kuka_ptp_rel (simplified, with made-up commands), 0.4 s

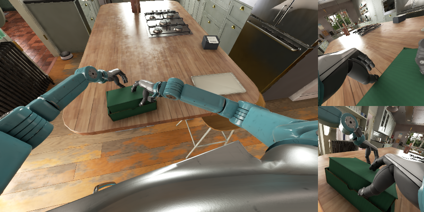R joints 37 34 -54 108 27 -43 58, 494 -34 1024, 12 55 -83, 95 18 26, 73, tips 16 0 124, 21 86 126, 6 90 124. L joints 68 10 -72 43 83 -35 3, 642 17 993, -5 -39 -92, -91 39 -12, 26, tips 15 -25 125, 21 -66 125, 4 -66 126. Torso joints 429. Base. Head -18 55. Camera 101 -22 1475, 55 -18 -82, -31 -95 0

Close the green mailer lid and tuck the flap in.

R: PTP_REL {A1 6.01, A2 -1.94, A3 -1.14, A4 -4.38, A5 13.24, A6 -9.59, A7 -0.38}
R: GRIP(79.3)
R: SET_thumb({thumb_x -0.2, thumb_y -4.2, thumb_z -0.1})
R: SET_index({index_x 0.1, index_y 4.7, index_z 0.0})
R: SET_middle({middle_x -1.3, middle_y 4.9, middle_z 0.8})
L: PTP_REL {A1 2.92, A2 0.80, A3 0.35, A4 1.99, A5 -0.92, A6 -2.97, A7 2.97}
L: GRIP(27.8)
L: SET_thumb({thumb_x -0.8, thumb_y -3.5, thumb_z -1.5})
